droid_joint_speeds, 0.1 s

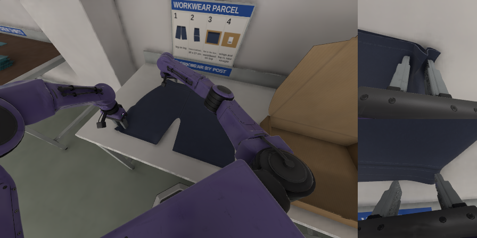R joints 79 19 110 42 -107 -90 81, 761 -285 37, 42 -27 -86, 54 84 0, 62. L joints 132 -11 15 83 10 -57 -6, 552 87 15, 0 0 -100, 68 74 0, 30. Torso joints 636. Base. Head -26 54. Camera 115 -32 542, 53 -25 -81, -44 -90 0

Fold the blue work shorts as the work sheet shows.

[0.00, -0.01, 0.00, -0.02, 0.00, 0.01, -0.01, 0.34, 0.02, -0.01, 0.00, 0.07, -0.03, 0.11, -0.02, 0.75, 0.000, 0.000, 0.000, 0.00, 0.00, 0.00]
